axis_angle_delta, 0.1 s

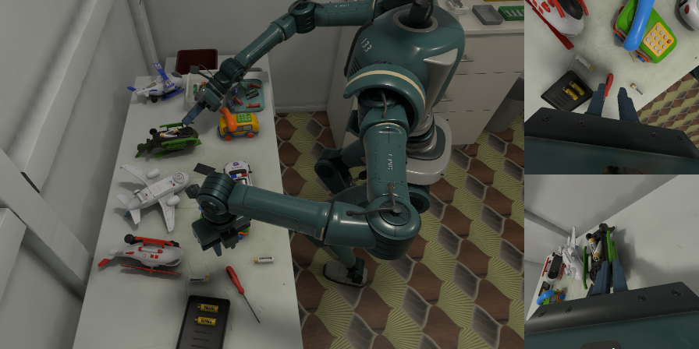R 590 197 826, 45 74 -50, 56 -67 -49, 6. L 290 565 867, 1 0 -100, -60 -80 -1, 24. Base. Camera 77 891 1614, 22 -58 -79, -93 -36 0

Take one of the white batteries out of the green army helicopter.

right position: 0.0 0.0 0.0; rotation: 0.19 0.94 0.29 0.1; gripper: 0.0
left position: 3.6 -3.7 1.4; rotation: -0.01 0.01 1.00 7.1
base: 0.0 0.0 0.0
